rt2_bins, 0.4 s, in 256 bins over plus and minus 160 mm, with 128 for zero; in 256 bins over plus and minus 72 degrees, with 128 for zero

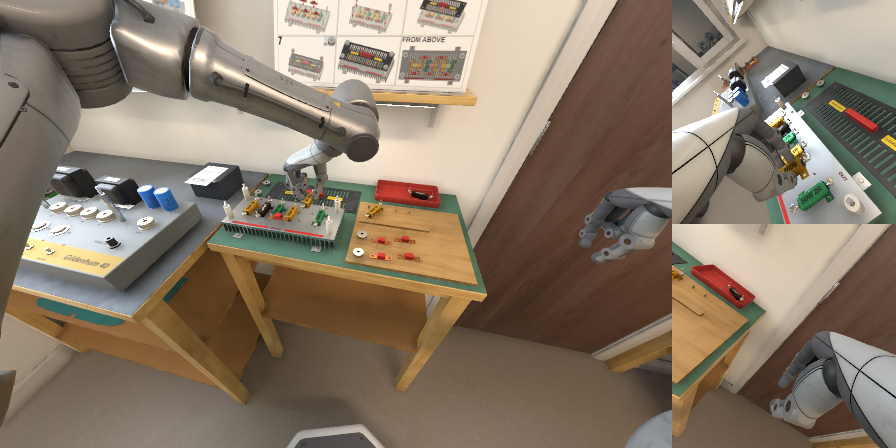R 367 -474 138, 0 0 -100, 95 -31 0, 8, tips 16 33 134, 16 68 136, 7 47 80, -11 43 71. L 612 20 112, 0 0 -100, -38 -93 1, 11, tips 16 -37 134, 25 -64 135, 7 -64 135, -11 -47 60. Base. Head -5 41. Camera 138 -9 421, 76 -6 -65, -8 -100 0

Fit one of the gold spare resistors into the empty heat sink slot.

0 128 128 128 128 128 128 235 128 128 128 128 128 128 128 128 128 128 128 128 129 133 107 128 128 131 255 128 128 127 128 128 128 128 128 128 128 128 128 128 128 128 128 128
